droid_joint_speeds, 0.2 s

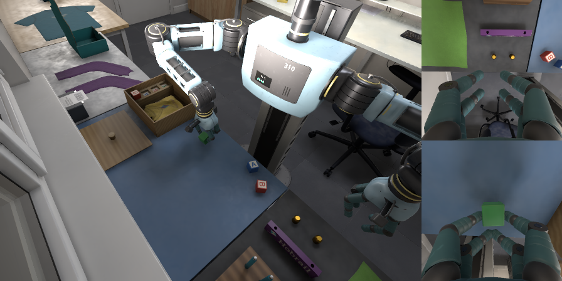R joints 88 46 -99 127 -87 84 -7, 316 -117 55, -17 1 -99, -4 -100 0, 28, tips 19 -20 130, 19 24 131, -19 5 131, -19 -5 131. L joints 103 94 -80 119 -79 110 -69, 348 406 222, 1 0 -100, -11 -99 0, 26, tips 19 21 131, 19 -21 131, -19 -21 131, -19 21 131. Torso joints 597. Base. Camera 741 259 716, -48 -41 -78, -69 73 4

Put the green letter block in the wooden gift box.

[-0.09, -0.09, 0.09, -0.32, 0.35, 0.00, 0.17, 0.88, 0.000, 0.000, 0.000, 0.000, 0.000, 0.000, 0.000, 0.000, 0.000, 0.000, 0.000, 0.000, 0.00, 0.00, 0.00, 0.00, 0.00, 0.00, 0.00, 0.77, 0.000, 0.000, 0.000, 0.000, 0.000, 0.000, 0.000, 0.000, 0.000, 0.000, 0.000, 0.000, 0.000, 0.000, 0.000, 0.00]
